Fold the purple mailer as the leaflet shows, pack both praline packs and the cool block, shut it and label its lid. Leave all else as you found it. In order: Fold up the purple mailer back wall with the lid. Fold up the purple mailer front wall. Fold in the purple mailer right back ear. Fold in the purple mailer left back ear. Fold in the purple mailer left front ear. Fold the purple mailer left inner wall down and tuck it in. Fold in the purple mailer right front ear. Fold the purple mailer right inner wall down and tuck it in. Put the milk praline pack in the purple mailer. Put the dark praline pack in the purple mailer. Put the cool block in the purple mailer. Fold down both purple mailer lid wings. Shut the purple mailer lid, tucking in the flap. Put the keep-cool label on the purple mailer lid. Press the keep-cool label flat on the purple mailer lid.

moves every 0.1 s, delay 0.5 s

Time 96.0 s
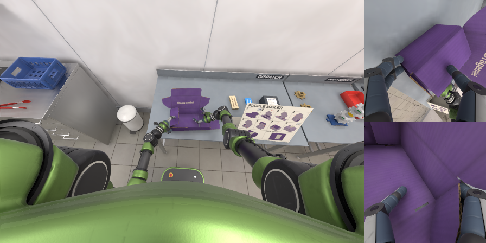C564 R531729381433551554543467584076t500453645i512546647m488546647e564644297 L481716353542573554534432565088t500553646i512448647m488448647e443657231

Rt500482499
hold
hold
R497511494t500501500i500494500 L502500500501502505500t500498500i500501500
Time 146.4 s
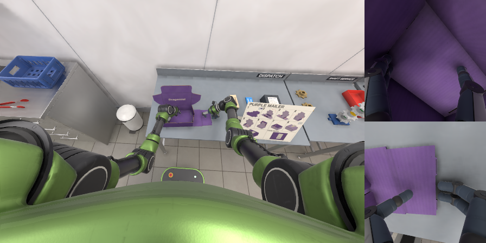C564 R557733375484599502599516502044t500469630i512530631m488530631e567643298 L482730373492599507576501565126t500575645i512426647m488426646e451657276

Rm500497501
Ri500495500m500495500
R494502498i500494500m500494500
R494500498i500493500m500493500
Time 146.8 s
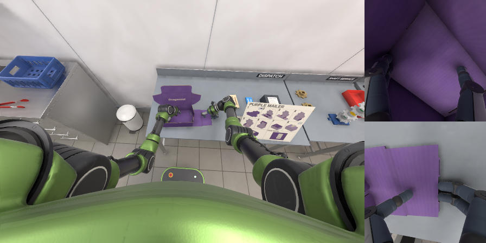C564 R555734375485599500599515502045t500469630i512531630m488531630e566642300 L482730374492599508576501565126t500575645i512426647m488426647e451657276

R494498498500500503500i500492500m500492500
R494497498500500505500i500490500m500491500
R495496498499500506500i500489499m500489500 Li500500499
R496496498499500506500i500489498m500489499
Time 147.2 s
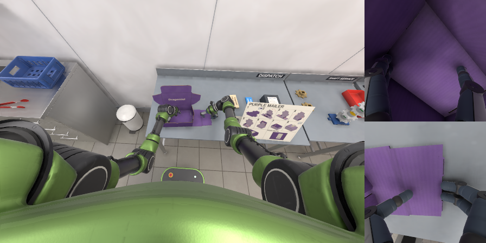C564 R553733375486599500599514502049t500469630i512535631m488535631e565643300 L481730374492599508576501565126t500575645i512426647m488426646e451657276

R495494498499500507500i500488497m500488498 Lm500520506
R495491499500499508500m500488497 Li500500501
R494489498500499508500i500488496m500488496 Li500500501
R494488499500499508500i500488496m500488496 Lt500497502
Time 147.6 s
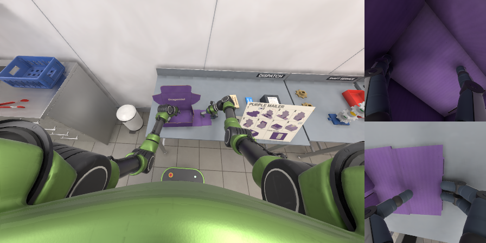C564 R553733375483599501599517502049t500469630i512535632m488535632e565643299 L481730374492599508576501565126t500574646i512425647m488426646e451657276

R493488499501500506500i500489496m500489496 Lt500498501i500501500
R493488499502500505500i500489496 Lt500499500m500518505
R491488498503500504500 Lt500501500m500517505
R490487498505500503500i500491497 Lt500501500
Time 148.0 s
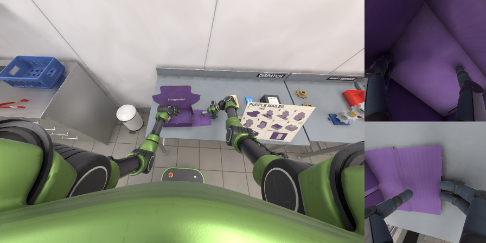C564 R553731375476597500597524502047t500469630i512533632m488533632e566642299 L481730374492599508576501565126t500572646i512425646m488427647e450657276

R488487498506499502500 Lt500502500
R486487498506499501500i500493498m500493499 Lt500502499m500516505
R484487498505500501500m500494500 L501510496t500503498m500516504
R483488498504500501500i500495499 Lm500515504
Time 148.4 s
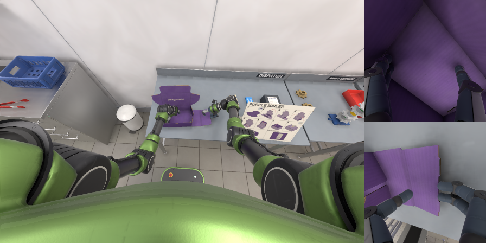C564 R553727375471596501596529502044t500469630i512529630m488529630e567643298 L481730374492599508576501565126t500572647i512427647m488428647e451657276

R482490498504500501500i500497500m500496501 Lt500503498
R484493498i500503502m500496502 Lt500503498m500514504
R493498499501500500500i500507502m500497502 Lt500504499
R504504499499500498500 Lt500504499m500513504
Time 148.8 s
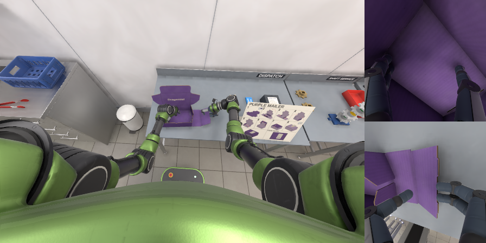C564 R551722375470595507595530504041t500469630i512527629m488527628e566647293 L481730374491599508576501565126t500572647i512426647m488428648e451657276

R514508500498500497500i500506502m500498503
R519510500498501496500i500503501m500499504 Lm500512504
R518510500498501496500m500500503
R516511500497501495500m500503501 Lm500511503
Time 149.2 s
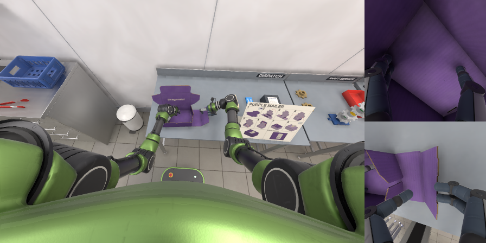C563 R547718375470595511595530506040t500469630i512525629m488527627e564650289 L481730374491599508576502565126t500574645i512426647m488428647e451657277

R513512500497500495500m500504499
R511513500497500495500 Lt500503498
R508509500 Lm500510503
R504505500
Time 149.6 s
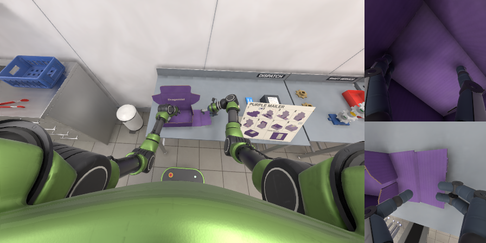C564 R551720375473596509596527505043t500469630i512531631m488526631e565649289 L481730374491599507576502565126t500575646i512426647m488428647e451657276

Lm500509503
Lt500503499
Lt500503499
Lm500509503
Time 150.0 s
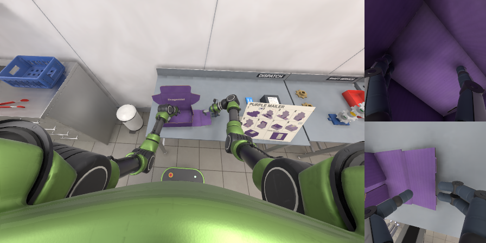C564 R556724375478597506598522504044t500469630i512531631m488530631e566647292 L481730374491599507576502565126t500575645i512426647m488428647e451657276

R499503500501500499500
R499509499503501496500 Lm500508503
R498515499501501495500 Lt500502500
R496520499497500496500 Lm500508503
R496521501494500497500 Lm500508503
R496519501494500499500 Lm500507503
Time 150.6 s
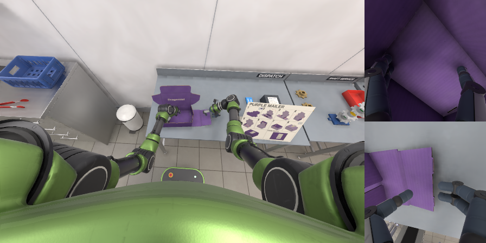C564 R556725374479598505598521503045t500469630i512531631m488530631e567647293 L481730374491599507576502565126t500576645i512426647m488428647e451657276

R497514500496500499500
R498508499 Lm500507503
R495504499499500500500 Lm500507503
R488503498
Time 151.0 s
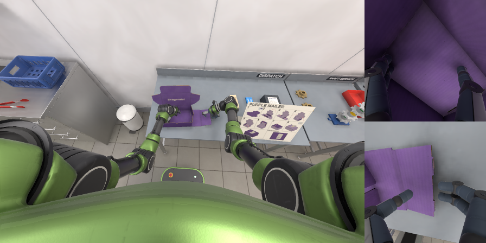C564 R556730375483598505599517503045t500469630i512531631m488530631e566647293 L481730374491599508576502565126t500576646i512426647m488428647e451657276

R485503498t500499499
R488503498 Lm500506502
Ri500500501
Lt500502498m500505502
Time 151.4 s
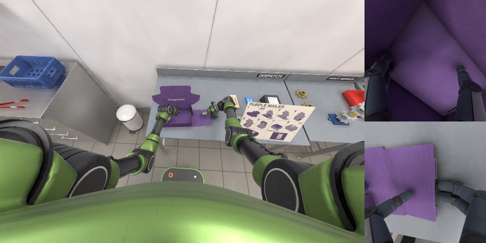C564 R555734375484599501599516502044t500469630i512531630m488530630e566643299 L481730374491599508576501565126t500575646i512426647m488427647e451657276

R498501498
R498499498
R498498498m500501501 Lm500505502
R498496498500500503500m500500501
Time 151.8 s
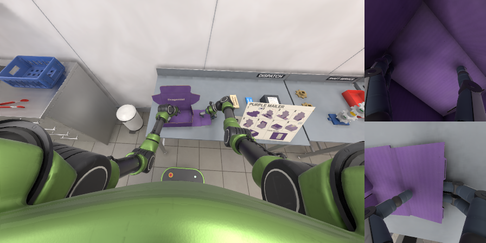C564 R552734375485599500599515502045t500468629i512531630m488530630e565643299 L482730374491599508576502565126t500575646i512426647m488427647e451657277

R499495499500500504500t500500501m500500501 Lm500505501
R500495499500500505500 Lt500502500
R500494500500500506500
R500492500500500507500m500500499
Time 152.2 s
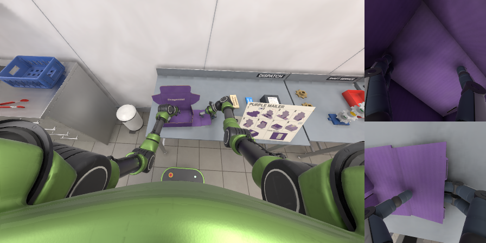C564 R551733374485599500599515502046t500468629i512531630m488531630e564643298 L481730374491599507576502565126t500575645i512426647m488426647e451657276

R500490500500500508500
R500489499500500507500
R499488499500500506500
R498488499501500505500
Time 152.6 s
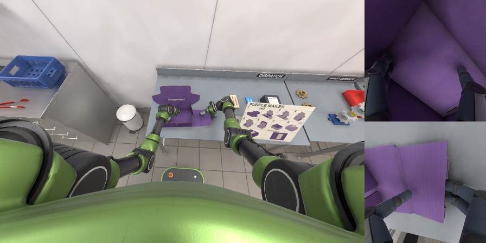C564 R551732374480598500598520502046t500468630i512531631m488531631e565644298 L482730374491599507576502565126t500576645i512426647m488427647e451657276

R496487499502500503500
R496487499504500502500 Lm500504502
R494486499505500501500
R492485499506500501500
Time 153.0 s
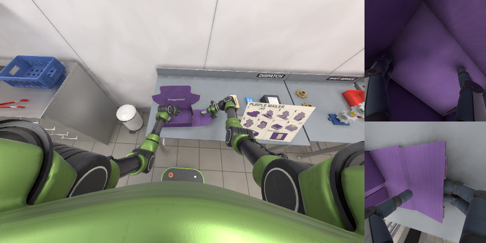C564 R551729374473596500596527502046t500468630i512531631m488531630e567643298 L482730374492599508576501565126t500575645i512426647m488426646e451657276

R491486499506500500500
R489486499505500500500i500499499 Lm500504502
R488487499504500500500 Lt500501499
R486488498503500500500
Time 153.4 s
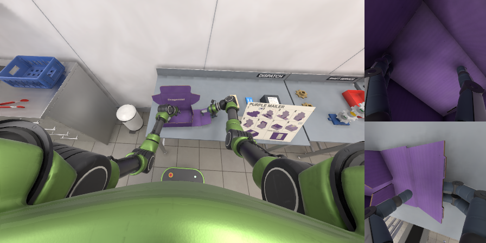C564 R550725374469595503595531503046t500468630i512531631m488531630e567645295 L482730374492599508576501565126t500575645i512426647m488426646e451657276

R492492499
R503498499500500498500
R514503501499500497500 Lt500502500
R520505501498500496500i500498499
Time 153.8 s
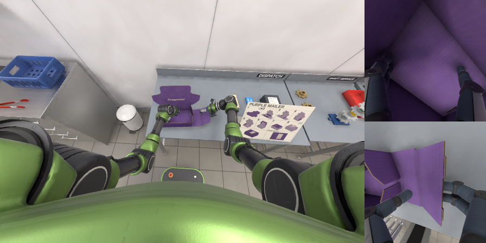C564 R547721374469595509595531505046t500468630i512531631m488531630e565649290 L481730374492599508576501565126t500575646i512426647m488426647e451657276

R521507501497501495500
R517510500497501495500
R514512500497500495500
R512514500497500495500
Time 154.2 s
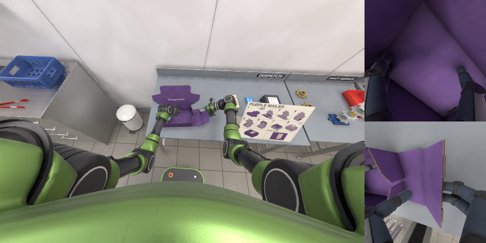C564 R545719374470595510595530505046t500468630i512531631m488531630e563650287 L482730374491599508576502565126t500575645i512426647m488426647e451657276

R510512500497500496500i500500501
Ri500501501
hold
R500501500500500499500
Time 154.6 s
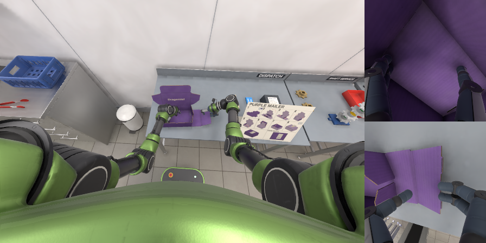C564 R552721374475596508597525504046t500468630i512530630m488531630e565649289 L482730374492599508576501565126t500575646i512426647m488426647e451657276

hold
Lt500501499
R500501500
R500507500
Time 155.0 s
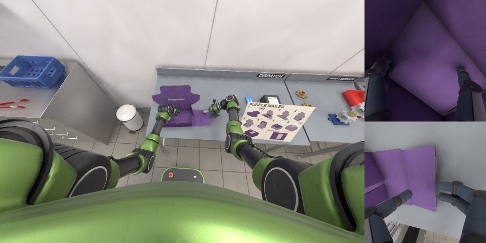C564 R555725374478597505598522503046t500468630i512530631m488531630e566647292 L482730374492599508576501565126t500575646i512426647m488426647e451657276

R501514500499500500500
R501519500
R499520500499500500500
R491515500499500501500
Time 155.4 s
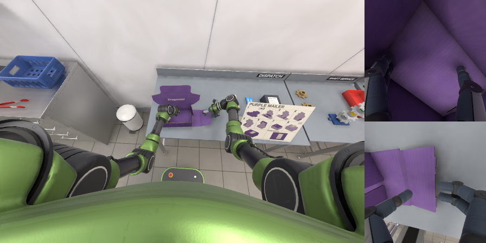C564 R555725374479598505598521503046t500468630i512531631m488531630e566647292 L482730374492599508576501565126t500575646i512426647m488426647e451657276

R483509499499500502500
R480499499501500504500 Lt500502499
R482492498503500505500
R485487498504500507500
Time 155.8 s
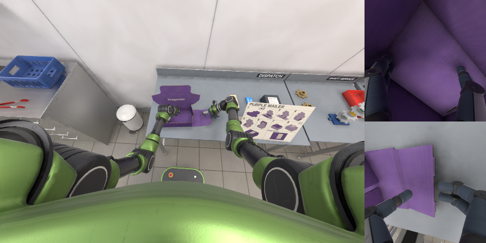C564 R555729374479598504598521503046t500468630i512531631m488531630e567646294 L482730374491599508576502565126t500575645i512426647m488426647e451657276

R487485498504499507500
R484485498503499506500
R482485499 Lt500501500
R479485498504500504500i500499500
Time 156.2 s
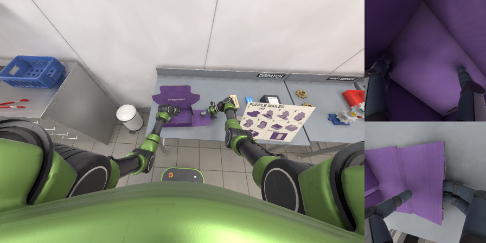C564 R551732374476597504597524503046t500468630i512531631m488531630e566644297 L482730374492599508576502565126t500575645i512426647m488426647e451657276

R479484497505500506500
R480485496505499506500i500498499
R480485497503499503500
R478479496502500500500
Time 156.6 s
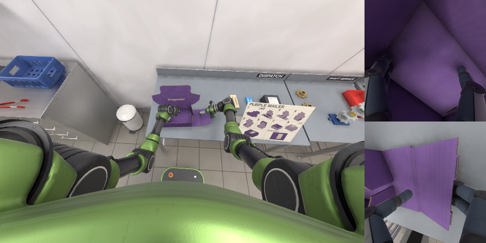C564 R546727374469595508595530505046t500468630i512531631m488531630e565647293 L481730374491599508576502565126t500575645i512426647m488426647e451657276

R474471495502501497500i500497499m500499500
R467466495502501495500
R461465495501501495500
R455470496i500496500
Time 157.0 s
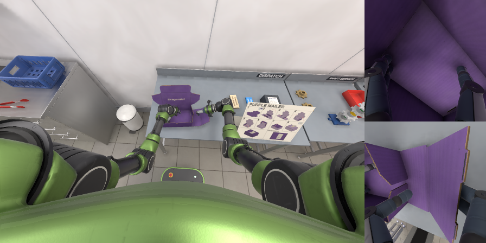C564 R539722373464593512593535507047t500468630i512532631m488531630e563650288 L482730374492599508576501565126t500575645i512426647m488426647e451657276

R451477497500500500500
R450487498500499503500i500497500m500498501
R451494498500499505500
R455501498500499507500m500500501
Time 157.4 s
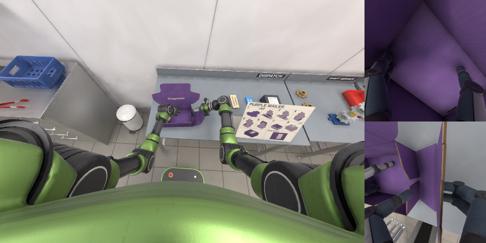C564 R531714372468594514595532507047t500468630i512532630m488531630e559653282 L481730374492599508576501565126t500575646i512426647m488426647e451657276

R462506498500499508500i500501500m500499500
R473506499i500502500m500498499 Lm500505501
Rm500495499
Rm500497500
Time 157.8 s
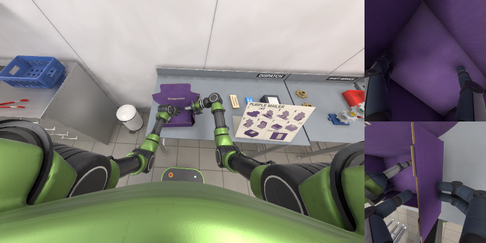C564 R516707372468594514595531507045t500468630i512529630m488530631e555654279 L482730374492599508576501565126t500575645i512426647m488426647e451657276

R500501499 Lt500502500
R513498500500500500500m500498501
R526494500500500498500
R536491501500501496500 Lt500501499m500504502
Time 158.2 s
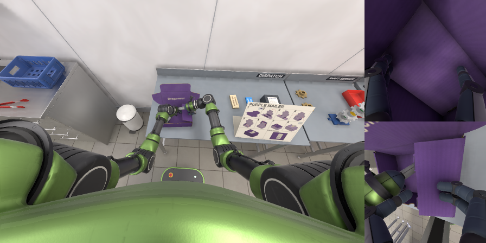C564 R504707372462591514592538508046t500468630i512529630m488532630e552653280 L481730374492599508576501565126t500575645i512426647m488426646e451657276

R542490501500501495500m500502502
R549493501500501495500m500503502 Lm500504503
R553495502501501495500 Lt500501499
R551489502501501493500m500502500 Lt500501499
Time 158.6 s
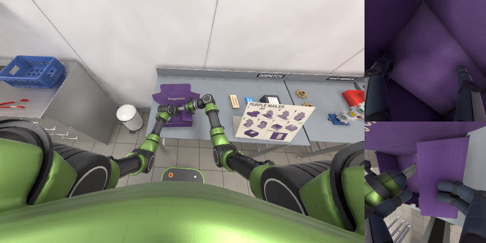C564 R505707372461591514592538508044t500468630i512530630m488528629e552653280 L482730374492599508576501565126t500576646i512426647m488426646e451657276

R543479502500501492500
R524463501500502491500
R506453500500502491500
R496461499500501493500
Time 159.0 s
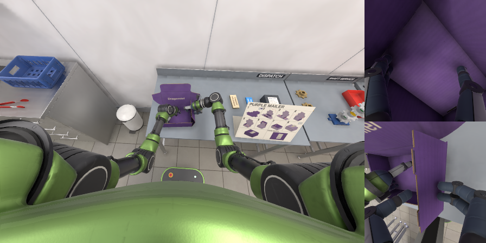C564 R519705372466593514594533507045t500468630i512530630m488530631e555654279 L482730374492599508576501565126t500575645i512426647m488426646e451657276

Lt500501500
Lm500505501
hold
hold
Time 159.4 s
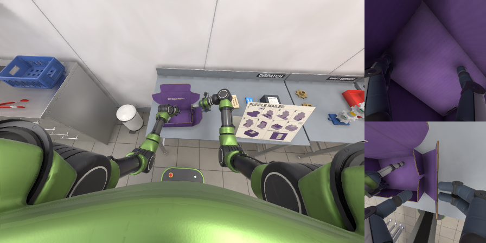C564 R532697372474595515597526506046t500468630i512530630m488531631e558654279 L481730374491599508576502565126t500575645i512426647m488426647e451657276

hold
Rt500499501i500502502m500501501
Rt500489510i500511510m500510509
Rt500473516i500527516m500526516
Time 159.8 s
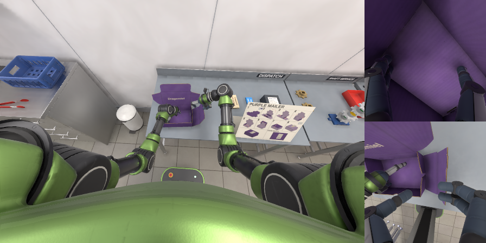C564 R531689372479596515598521505046t500468630i512530630m488531631e557654280 L482730374491599508576502565126t500575645i512426647m488426647e451657276

Rt500463513i500533514m500533514
Rt500469506i500528507m500528507
Rt500483501
hold
Rt500497500i500505500m500505500 Lt500500501m500505503
Rm500505500
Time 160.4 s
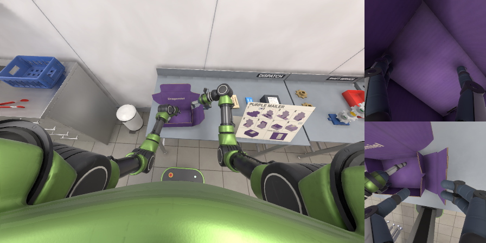C564 R531689372478596515598521506068t500457639i512542640m488542640e557654280 L482730374492599508576501565126t500576645i512426647m488426646e451657276

R505502500499504502500t500508500i500492500m500492500
R515507500498510505500t500512500i500489500m500489500
R525513500497515508500i500490499m500490499 Lt500500499
R530515500496519510500t500510499i500491499m500491499
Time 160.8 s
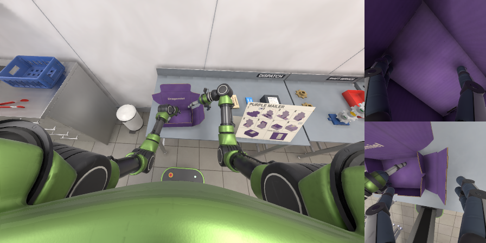C564 R531689372478596515598521506126t500426646i512570647m488570647e557654280 L482730374492599508576501565126t500575645i512426647m488426646e451657276

R532516499496520511500t500511499i500490499m500490499
R533516497496521511500t500511500i500489500m500489500 Lm500505501
R532516496496521511500t500501500i500499500m500499500
R531516495495522511500t500506500i500495500m500496500
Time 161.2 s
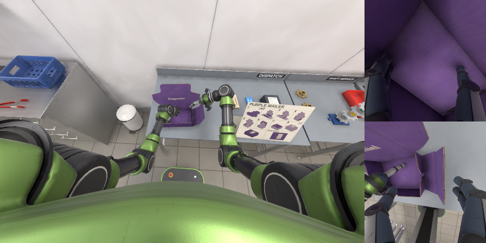C564 R533691372477596515597524500112t500434646i512563647m488563648e558654279 L482730374492599508576501565126t500575646i512426647m488426647e451657276

R529516494495521511500t500501500i500499500m500499500
R525515493495519511500t500505500i500496500m500496500
R521515491495517510500t500503500i500497500m500497500
R518514491495516510500i500498500m500498500
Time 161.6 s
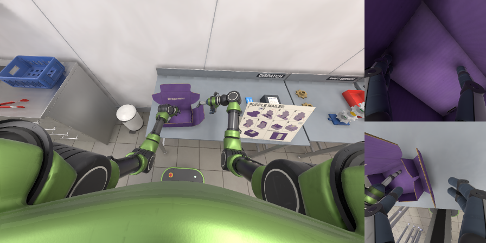C564 R543696372468593517591535477089t500446645i512552647m488552647e560655274 L482730374492599508576501565126t500575645i512426647m488426647e451657276

R513515489495515510500t500507500i500495500m500495500
R507516487494513511500t500502500i500499500m500499500 Lm500506503
R501518484493512512500t500499500m500499500
R495520480492512514500t500497500
